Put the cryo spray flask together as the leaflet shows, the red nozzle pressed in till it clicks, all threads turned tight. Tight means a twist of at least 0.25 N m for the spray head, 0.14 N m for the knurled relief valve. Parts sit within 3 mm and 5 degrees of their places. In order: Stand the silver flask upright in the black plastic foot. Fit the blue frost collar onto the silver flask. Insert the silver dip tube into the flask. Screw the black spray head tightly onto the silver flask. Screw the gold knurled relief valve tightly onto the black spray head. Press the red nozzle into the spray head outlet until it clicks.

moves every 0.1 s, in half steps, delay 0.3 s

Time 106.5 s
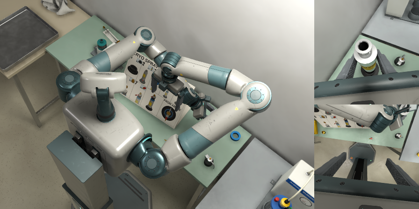C560 R528828448500600500575500433128e599747405 L601894461569572491488500401057e498811521

L496518499
L496536501
L496544501
L496544501
L496536501
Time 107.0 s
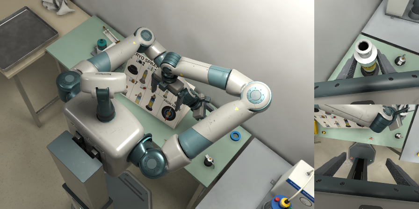C560 R528828448500600500575500433128e599747405 L601896461569572491488500401057e498812521

L496530499
L496528499
L496532499
L496534499
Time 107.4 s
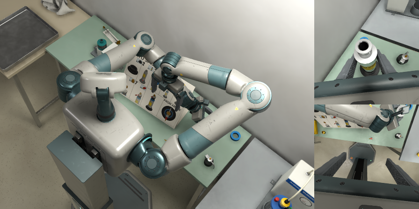C560 R528828448500600500575500433128e599747405 L601904462569572491487500401057e498819520

L496534499
L496528499
hold
L496506499502500500500
